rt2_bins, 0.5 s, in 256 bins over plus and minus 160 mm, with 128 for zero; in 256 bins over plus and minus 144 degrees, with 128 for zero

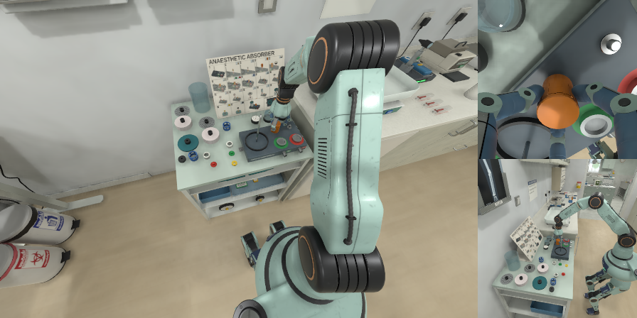R 503 -184 81, -1 0 -100, -98 -20 1, 34, tips 0 -24 146, 22 13 146, -21 13 146. Base. Head -20 59. Camera 38 187 681, 49 -18 -86, -34 -94 0

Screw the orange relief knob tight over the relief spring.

0 128 128 128 128 128 112 182 128 100 142 159 147 149 97 146 149 128 128 128 128 128
